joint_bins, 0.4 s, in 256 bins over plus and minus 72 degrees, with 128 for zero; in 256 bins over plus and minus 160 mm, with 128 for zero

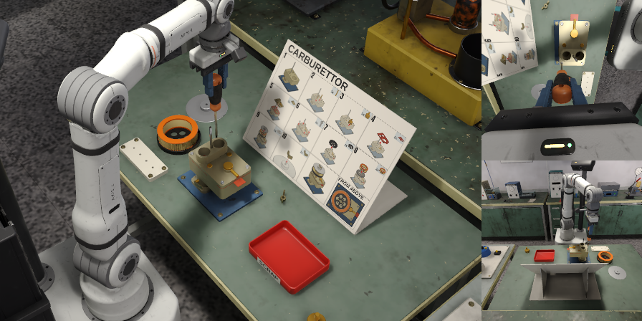R joints -22 2 96 0 82 103, 453 160 279, -1 0 -100, -99 -15 1, 31. Torso joints 352. Base. Camera -184 -829 1292, 40 55 -73, 81 -58 0

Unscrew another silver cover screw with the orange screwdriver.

128 129 128 128 127 55 0 128 128 128 128
